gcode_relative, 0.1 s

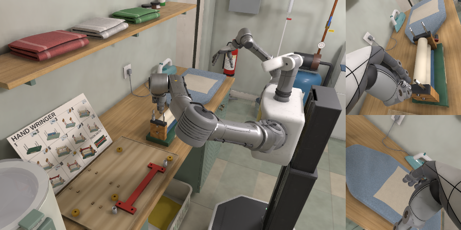R 412 -534 1106, 0 0 -100, 100 0 0, 104, tips 9 -10 133, 25 112 135, 7 113 135, -11 113 131. L 581 132 1092, 2 -4 -100, -44 89 -5, 8, tips 17 -38 134, 26 -62 135, 7 -63 135, -11 -46 60. Base. Camera 164 1111 1747, 28 -79 -54, -93 -35 3

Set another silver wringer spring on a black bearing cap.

T2 G91 G1 X-1.7 Y-6.3 Z-2.9 A0.0 B0.0 C-0.6 S0.0
